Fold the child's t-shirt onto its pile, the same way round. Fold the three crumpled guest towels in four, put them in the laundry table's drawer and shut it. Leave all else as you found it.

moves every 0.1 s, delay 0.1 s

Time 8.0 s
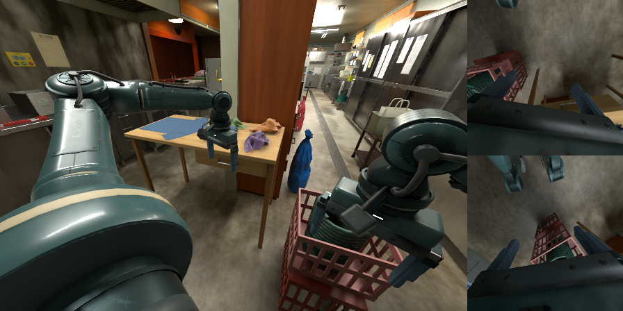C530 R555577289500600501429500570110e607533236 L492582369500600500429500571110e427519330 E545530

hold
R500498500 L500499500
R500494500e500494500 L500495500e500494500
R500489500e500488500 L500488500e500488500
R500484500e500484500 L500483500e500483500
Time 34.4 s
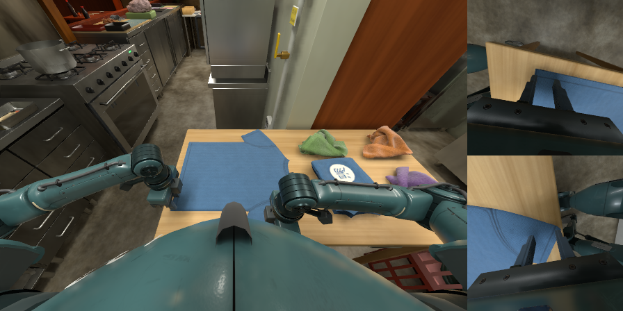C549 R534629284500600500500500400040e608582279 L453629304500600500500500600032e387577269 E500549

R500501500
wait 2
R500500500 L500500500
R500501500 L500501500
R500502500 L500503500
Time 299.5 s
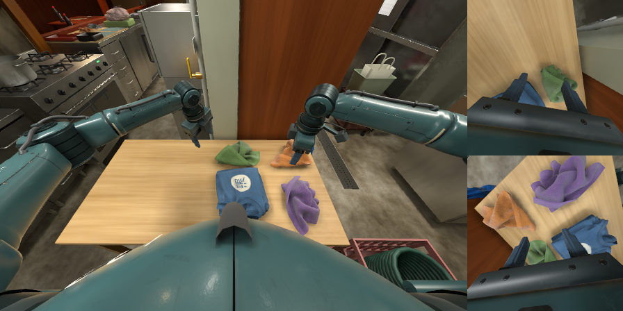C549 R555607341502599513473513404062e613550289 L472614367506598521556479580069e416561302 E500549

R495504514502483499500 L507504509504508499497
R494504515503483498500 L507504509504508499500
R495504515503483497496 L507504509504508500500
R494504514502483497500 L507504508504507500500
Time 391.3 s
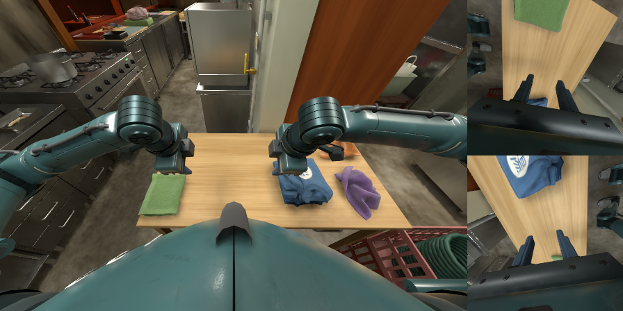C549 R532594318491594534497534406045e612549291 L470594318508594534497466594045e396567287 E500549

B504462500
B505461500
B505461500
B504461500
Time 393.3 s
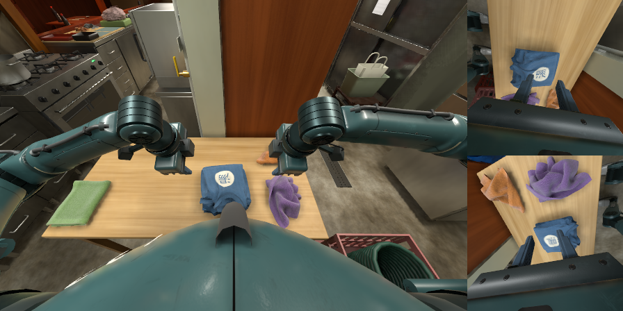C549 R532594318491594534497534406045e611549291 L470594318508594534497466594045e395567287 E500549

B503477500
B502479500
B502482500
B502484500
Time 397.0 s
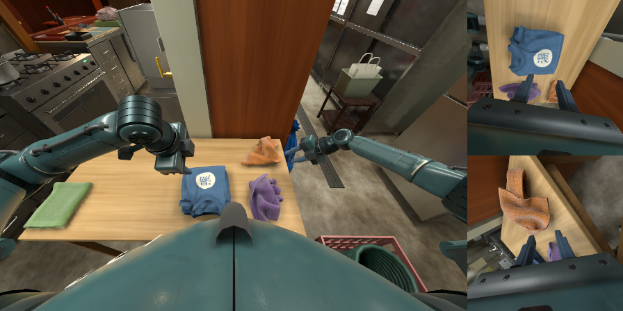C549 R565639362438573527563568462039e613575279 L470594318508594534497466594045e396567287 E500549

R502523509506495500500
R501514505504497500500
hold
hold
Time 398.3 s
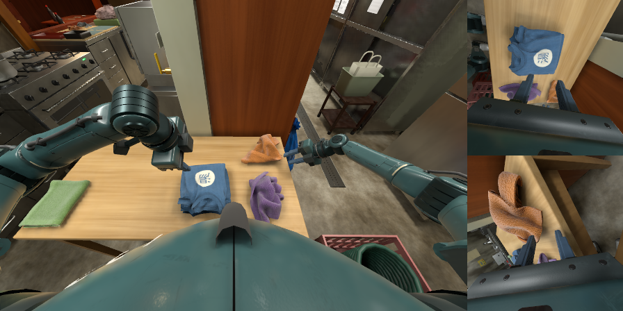C549 R565642365435571528565571472039e612577280 L470588318508594534497466594045e397565289 E500549

R500499500e508510498 Le504509507
Re508510498 Le504510507
Re507511498 Le505510507
Re506511498 Le505510507
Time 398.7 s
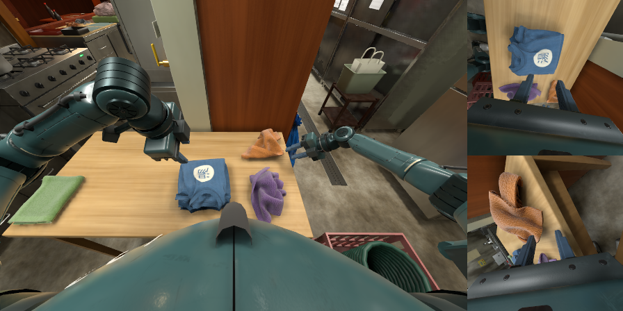C549 R565633365435571528565571472039e615573279 L470579318508594534497466594045e398561292 E500549

R500500500e505511499 Le504509506
Re505510499 Le504508505
Re504509499 L500501500e504507505
R500500500e503508499 Le503506504
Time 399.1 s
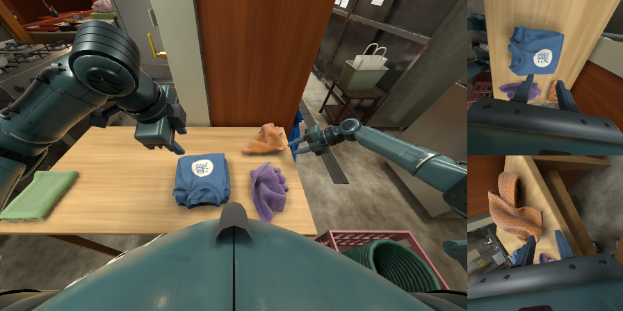C549 R565624365435571529565571472039e618569278 L470571318508594534497466594045e400556294 E500549

Re502507500 Le502505503
R500501500e501505500 Le502503502
Re501503500 L500501500
hold
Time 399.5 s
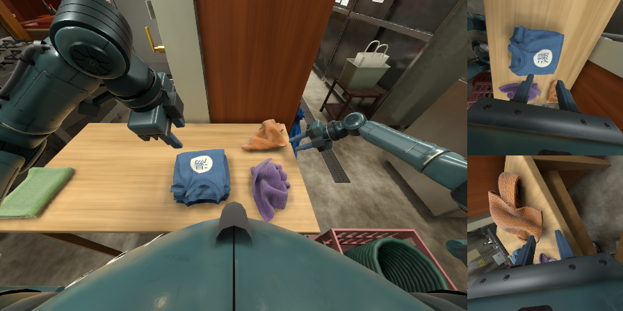C549 R565620365435571528565571472039e618567278 L470567318508594534497466594045e401554295 E500549

hold
hold
hold
R502502502500500500509
R505503504500500500521
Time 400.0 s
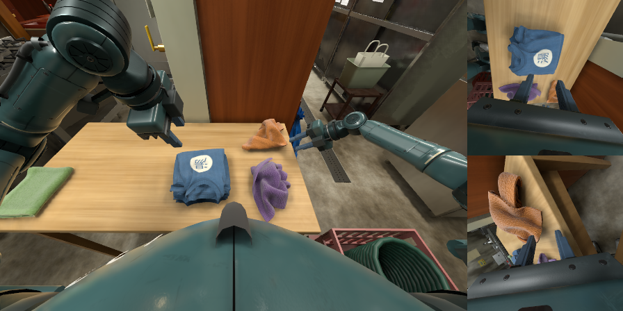C549 R566620365435571528565571472039e618567278 L470566318509594534497466594045e401553295 E500549

R506503505
R506504505500500500522
R506505506
R505506508499501500511
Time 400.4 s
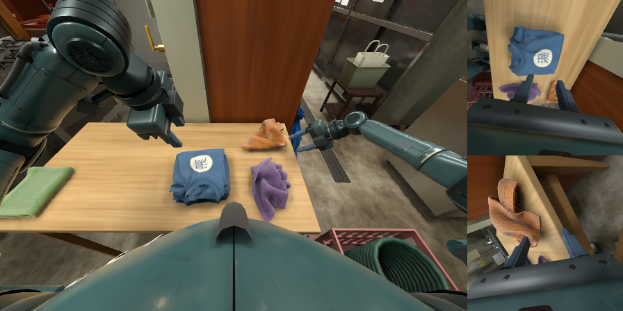C549 R568622368435571528565571472072e617568280 L470566318509594534497466594045e401553295 E500549

R502506510
R501506512500500499508
R501507512
R501508510
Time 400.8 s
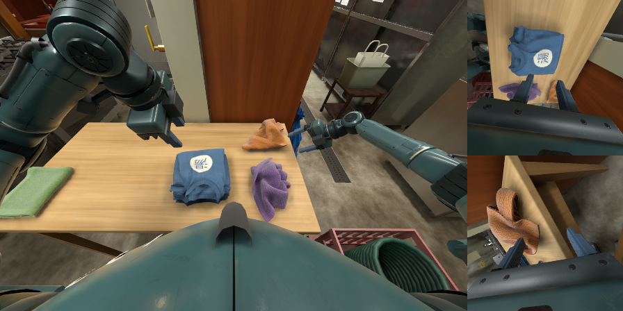C549 R569624372436571528565570471088e612569284 L470566318508594534497466594045e401553295 E500549

R500508507
R498508504
R496509502
R494509502500500500503
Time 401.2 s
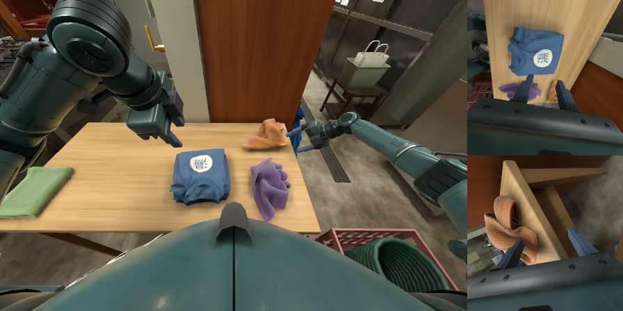C549 R569628375436571528565570471088e608571287 L470566318508594534497466594045e401553295 E500549

R493508501
R491507500
R492507500
R493506500
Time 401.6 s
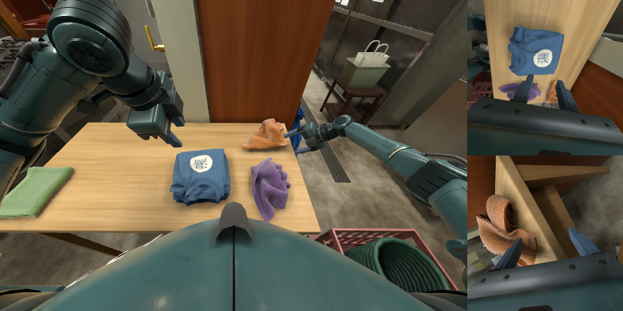C549 R565631375435571528565570471091e606573288 L470566318508594534497466594045e401553295 E500549

hold
hold
hold
R500501501
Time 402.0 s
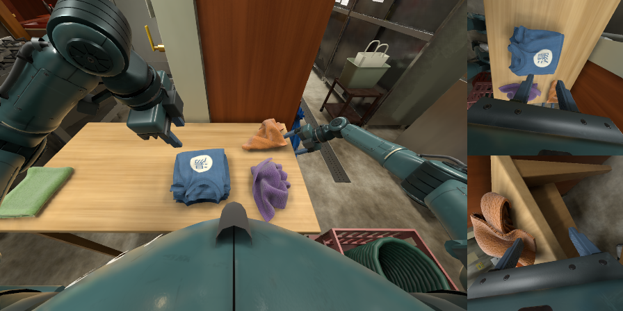C549 R564633375436571528565570471091e606573288 L470566318508594534497466594045e401553295 E500549

R500502501
R499503500
R500504499
R500504500501500500500
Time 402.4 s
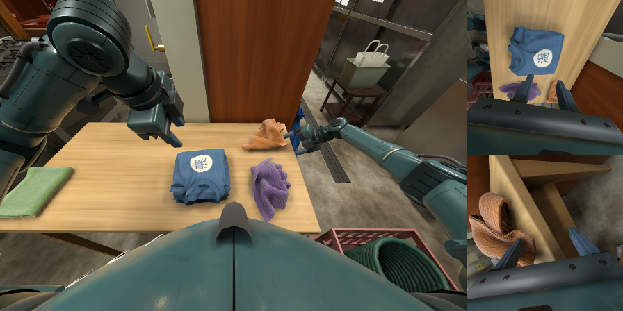C549 R564634375436571528565570471091e605574288 L470566318508594534497466594045e401553295 E500549

R500504500
R500504500
R500503500
R500503500
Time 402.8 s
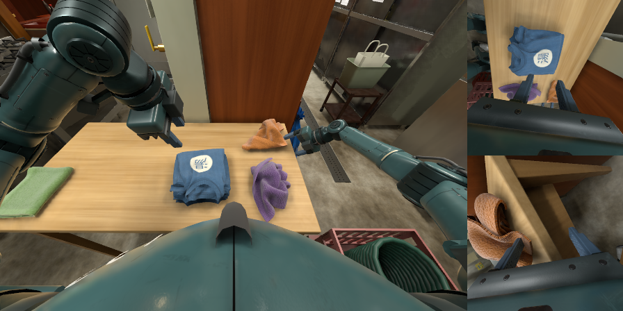C549 R564635375435571529565571472091e604575288 L470566318508594534497466594045e401553295 E500549

R500504500
R500505500
R500500500
hold
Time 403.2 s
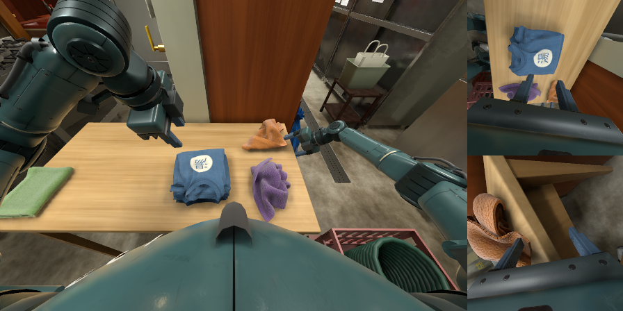C549 R564636376435570529564571472091e604575288 L470566318509594534497466594045e401554295 E500549

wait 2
R500500500500500500500
hold
R501501500500500500497
R502501500
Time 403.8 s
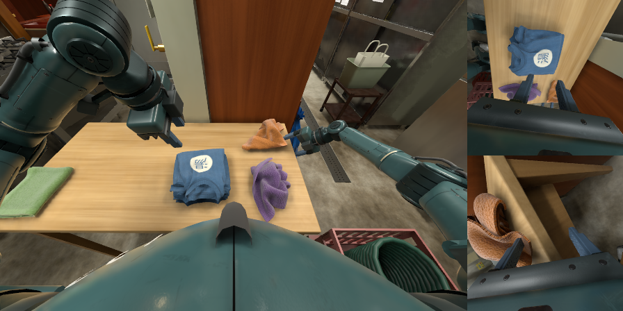C549 R564635376435570529564571472088e604575288 L470566318508594534497466594045e401553295 E500549

R503501499
R504501499
R504500499499500500496
R505500499
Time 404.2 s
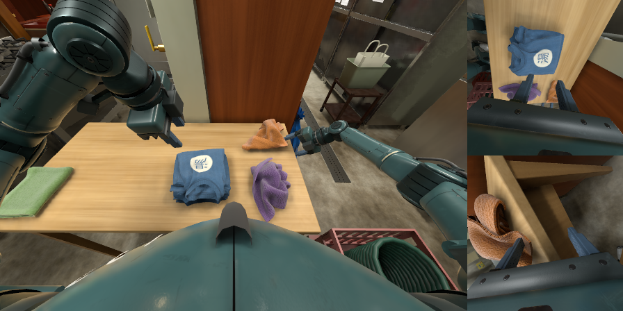C549 R565635375435570529564571472084e605575288 L470566318509594534497466594045e401553295 E500549

R506501499500500499497
R506500499
R506500499499500499494
R505500500
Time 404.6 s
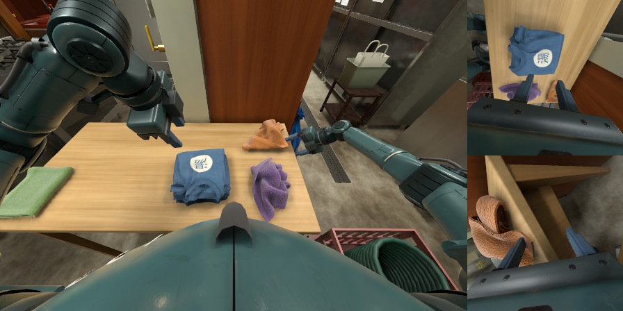C549 R568634375435570529564571472076e605575287 L470566318509594534497466594045e401554295 E500549

R506501499499500499491
R505500500
R506501499500500499491
R506500500
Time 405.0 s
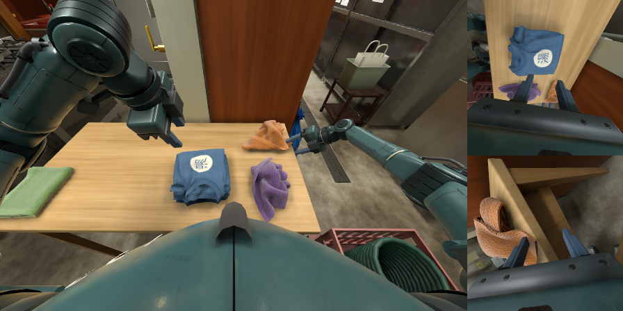C549 R569633375435570529564571472059e606574287 L470566318509594534497466594045e401554295 E500549

R506501499499500499491
R505500500
R506501499499500499493
R505500500
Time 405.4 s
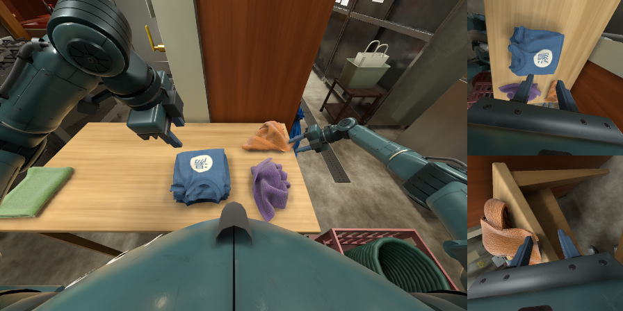C549 R571632375434570529564572472045e607574287 L470566318509594534497466594045e401554295 E500549

R505501499499500499495
R503500500
R503500500
hold
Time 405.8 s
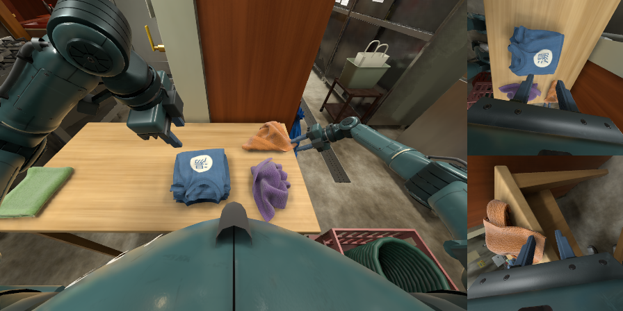C549 R573631375435570528564571472040e607573287 L470566318509594534497466594045e401554295 E500549

hold
hold
R501500499500501499496
R501499499500501499488
R501499500
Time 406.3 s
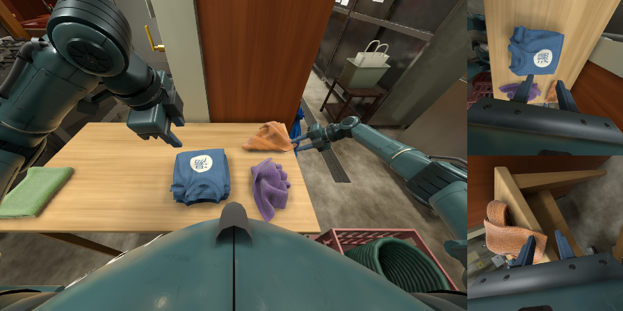C549 R573631374436571529565570471036e608573286 L470566318509594534497466594045e401553295 E500549

R500498501500500500489
R499497502
R498497502500500500492
R497496502
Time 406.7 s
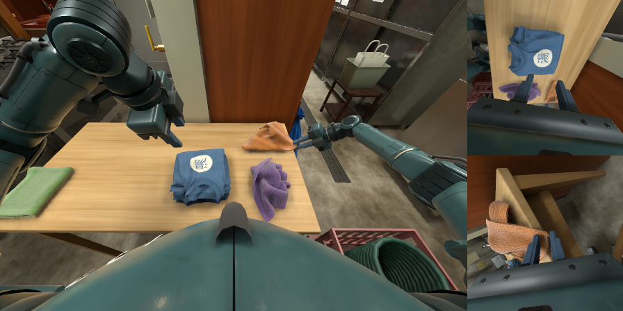C549 R573630375436571529565571471016e608572286 L470566318508594534497466594045e401553295 E500549

R497496502500500500495
R497496501
R497497501
R499498501
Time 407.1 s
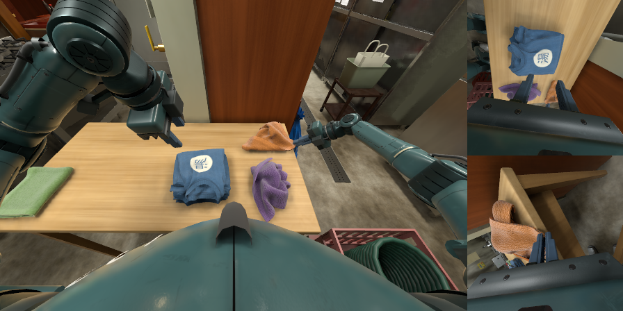C549 R572628375436571529565571471004e608572287 L470566318508594534497466594045e401553295 E500549

hold
R500500500500500500495
hold
hold
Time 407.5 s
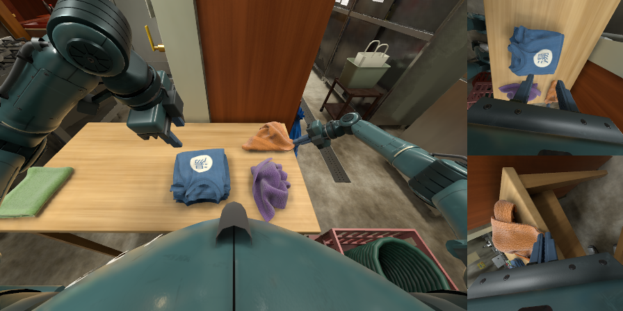C549 R572628376436571529565570471002e608572287 L470566318508594534497466594045e401553295 E500549

hold
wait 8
R498492500
R496485500
R496480500
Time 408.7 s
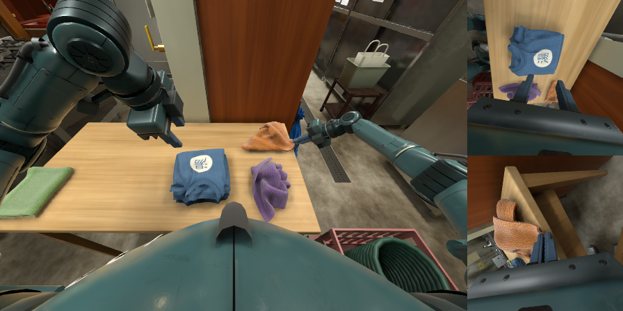C549 R571625376436571529565570471002e609571286 L470566318508594534497466594045e401553295 E500549

R496479500
R494477500500499500500e506488500
R493476500499500500500e506486500
R492474500497504500500
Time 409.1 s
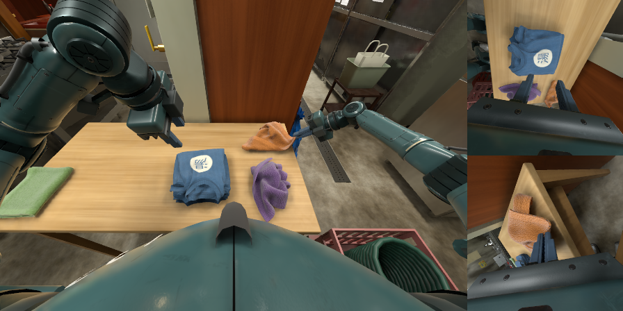C549 R568615376436571528565570471002e612566286 L470566318509594534497466594045e401553295 E500549

R490473500495507501500
R489473500494509500500
R487471500494510500500
R486470500494511500500
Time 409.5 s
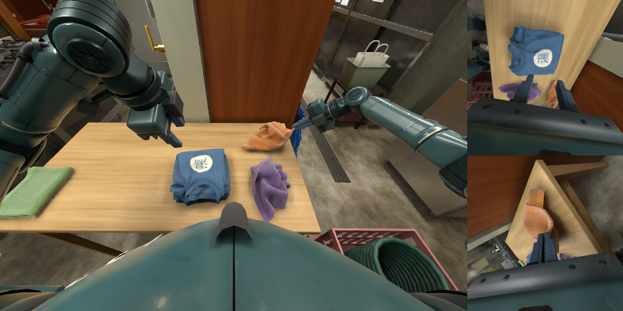C549 R563602376439573531560568457002e614560286 L470566318508594534497466594045e401554295 E500549

R486470500493512500500
R484470500492512500500e500481504
R483469500492512501500
R483468500492512500500
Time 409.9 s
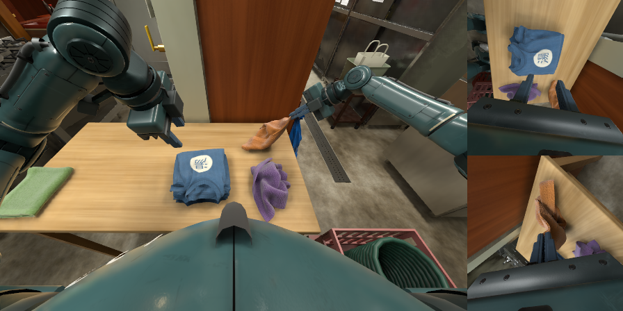C549 R556588376445576533550562440002e614552288 L470566318508594534497466594045e401554295 E500549

R484468500492512500500
R484466501493512500500
R485466500494513500500
R486466500496513500500
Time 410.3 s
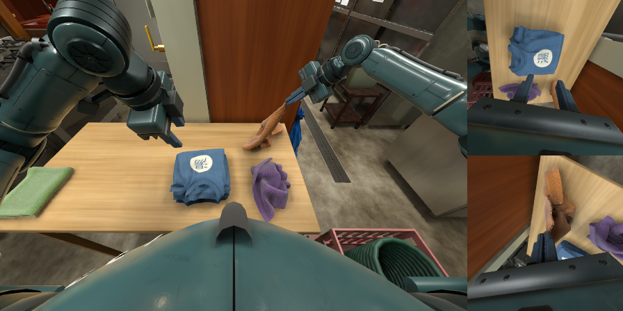C549 R549574376451580535538555426002e611545292 L470566318508594534497466594045e401554295 E500549

R486466499499512501500e496480504 Le500499500
R487467499500512501500
R488467498500513501500
R488467498500513500500
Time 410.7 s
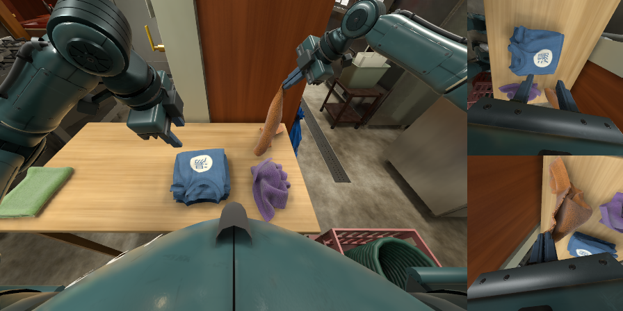C549 R543559375458580543523555420002e609536293 L470566318508594534497466594045e401553295 E500549

R488468497500512500500
R488469497500511501500
R489470497500511501500
R491471497500511500500e490480503
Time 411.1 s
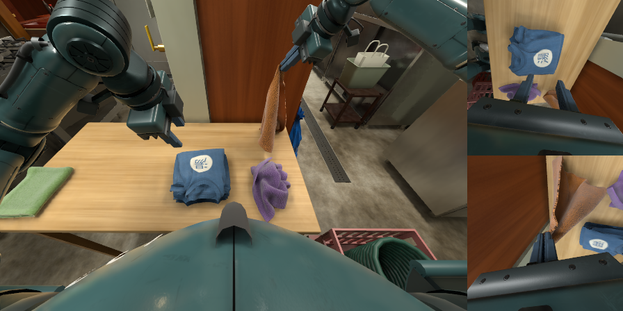C549 R538545373465580549508555417002e605529295 L470566318508594534497466594045e401553295 E500549

R491471497500510500500e489479502
R492473497500510501500e489481502
R492476497500509501500
R492477497500508500500
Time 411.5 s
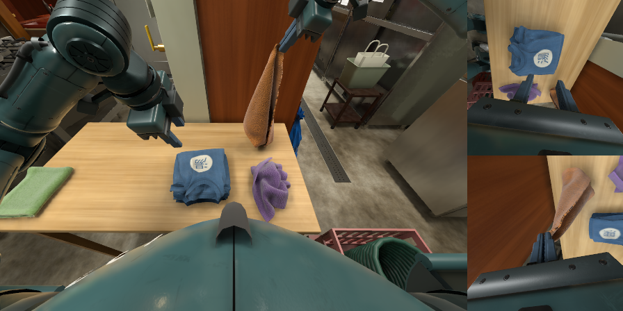C549 R534533372472579554495555417002e600520296 L470566318508594534497466594045e401553295 E500549

R493478497500508500500
R494481497501507500500
R496484498501506501500
R498490499
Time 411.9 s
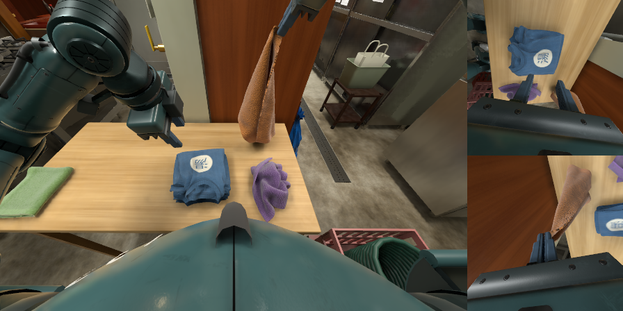C549 R532524371478579557487556418002e596515297 L470566318508594534497466594045e401553295 E500549

R499497499500501500500
hold
hold
hold
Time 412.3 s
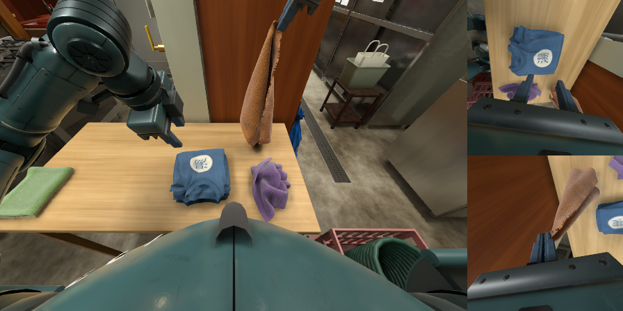C549 R532523370479579557486556418002e595514297 L470566318509594534497466594045e401553295 E500549

R500497500 L500497500
R500491500e500490499 L500491500e500492500
R500484500e500482499 L500484500e500485500
R500478500e499479500 L500479500e501480501
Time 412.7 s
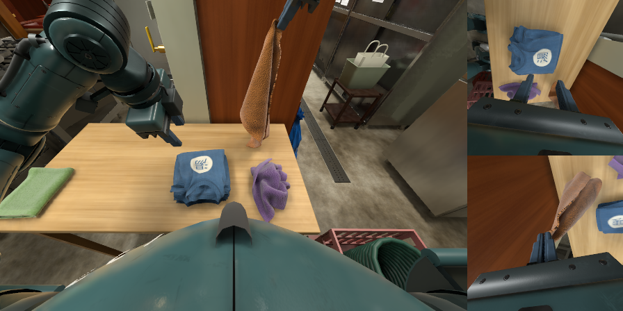C549 R532523370478579557486556418002e595514296 L470565318509594534497466594045e401553295 E500549

R500477500e498480501 L500477500e501479501
R500478500e499479500 L500478500e501479501
R501481500e500481500 L500481499e500481500
R501482500e500482500 L500482500e500482500
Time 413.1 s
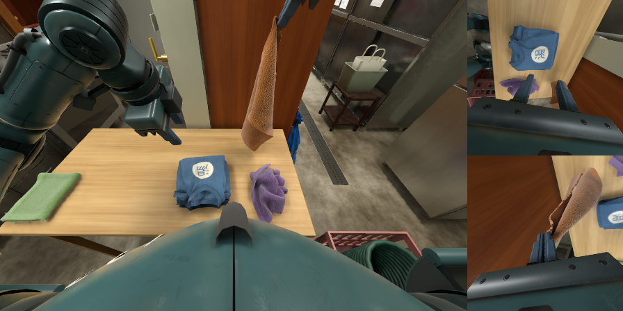C549 R532521370479579557486556418002e594513296 L470564318509594534497466594045e401552296 E500549

R500483500e500483500 L500483500e500483500
R500483500e500483500 L500484500e500483500
R500484500e500483501 L500484500e500484499
R500482500e500481501 L500482500e500482499
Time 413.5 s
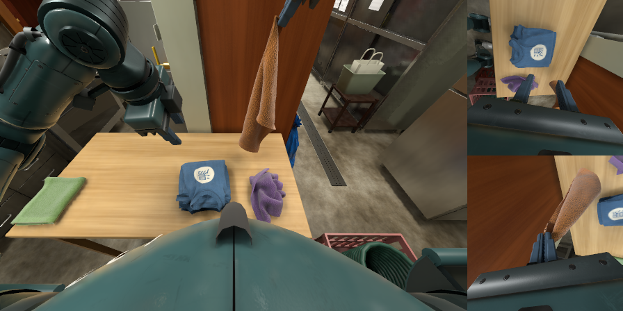C549 R532522370479579557486556418002e594513296 L470564318509594534497466594045e401552296 E500549

R500480500e500479500 L500480500e500479500
R500480500e500480500 L500480500e500480500
R500481500e500481500 L500481500e500481500
R500485500e501482500 L500485500e499483499
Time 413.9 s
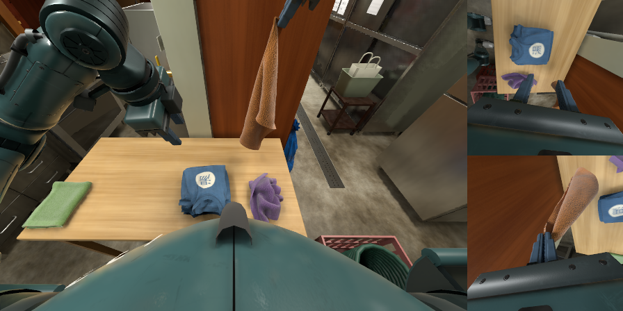C549 R532522370478579557486556418002e595513296 L470565318509594534497466594045e401552296 E500549

R500491500e502487500 L500491500e498488498
hold
L500500500
hold
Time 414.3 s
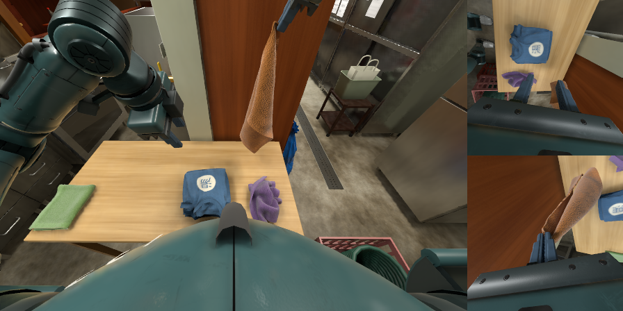C549 R532524370479579557486555418002e595514296 L470567318508594534497466594045e401553295 E500549

R500498500
hold
hold
hold
